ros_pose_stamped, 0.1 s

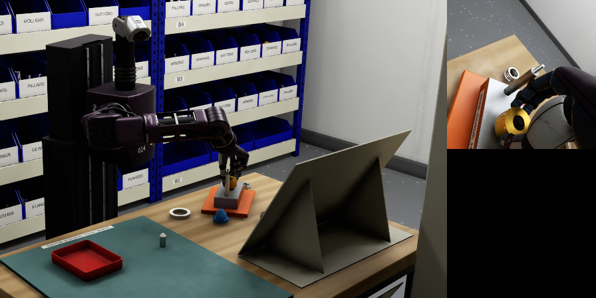R 472 -178 74, 1 0 -100, 16 99 1, 28, tips 13 18 105, 21 58 105, 5 59 106, -8 36 48, -18 35 43. Base. Camera 1176 -1876 759, -37 87 -31, 91 40 4
pose: {position: {x: 0.4724, y: -0.1781, z: 0.0741}, orientation: {x: 0.080, y: 0.997, z: 0.003, w: 0.005}}
gripper: {position: 0.0282}
thumb: {thumb_x: 0.0130, thumb_y: 0.0179, thumb_z: 0.1046}
index: {index_x: 0.0207, index_y: 0.0578, index_z: 0.1054}
middle: {middle_x: 0.0048, middle_y: 0.0595, middle_z: 0.1055}
ring: {ring_x: -0.0081, ring_y: 0.0355, ring_z: 0.0476}
little: {little_x: -0.0182, little_y: 0.0348, little_z: 0.0431}
base: {forward: 0.0000, left: 0.0000, turn_left: 0.000}

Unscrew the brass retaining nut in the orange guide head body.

pose: {position: {x: 0.4746, y: -0.1772, z: 0.0738}, orientation: {x: 0.084, y: 0.996, z: 0.000, w: 0.002}}
gripper: {position: 0.0133}
thumb: {thumb_x: 0.0110, thumb_y: 0.0269, thumb_z: 0.1026}
index: {index_x: 0.0198, index_y: 0.0548, index_z: 0.1044}
middle: {middle_x: 0.0048, middle_y: 0.0555, middle_z: 0.1045}
ring: {ring_x: -0.0082, ring_y: 0.0353, ring_z: 0.0476}
little: {little_x: -0.0177, little_y: 0.0340, little_z: 0.0438}
